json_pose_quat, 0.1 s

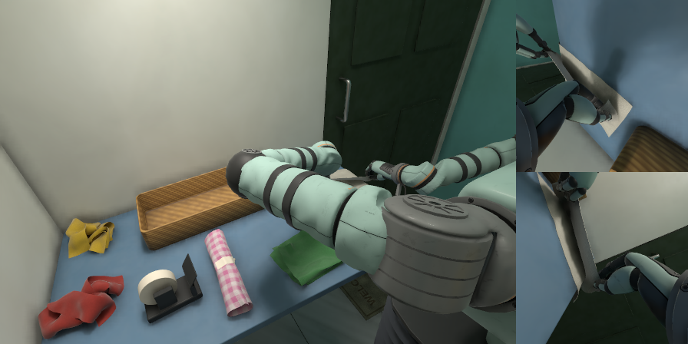R 517 -163 812, 53 -23 -82, 84 25 47, 0, tips 15 41 103, 18 50 105, 4 42 105. L 584 47 813, 66 34 -67, 1 89 46, 0, tips 12 -35 105, 15 -44 106, 3 -43 106. Base. Camera -24 461 1370, 77 -30 -56, -41 -91 -8
{"right": {"position": [0.517, -0.163, 0.812], "rotation": [0.291, 0.606, 0.735, 0.083], "gripper": 0.000, "thumb": [0.015, 0.041, 0.103], "index": [0.018, 0.050, 0.105], "middle": [0.004, 0.042, 0.105]}, "left": {"position": [0.584, 0.047, 0.813], "rotation": [0.341, 0.088, 0.910, 0.217], "gripper": 0.000, "thumb": [0.012, -0.035, 0.105], "index": [0.015, -0.044, 0.106], "middle": [0.003, -0.043, 0.106]}, "base": [0.000, 0.000, 0.000]}

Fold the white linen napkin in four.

{"right": {"position": [0.515, -0.162, 0.805], "rotation": [0.296, 0.607, 0.732, 0.092], "thumb": [0.013, 0.047, 0.101], "index": [0.018, 0.043, 0.103], "middle": [0.004, 0.040, 0.103]}, "left": {"position": [0.581, 0.048, 0.808], "rotation": [0.344, 0.086, 0.908, 0.224], "thumb": [0.015, -0.057, 0.094], "index": [0.017, -0.028, 0.099], "middle": [0.004, -0.036, 0.101]}}
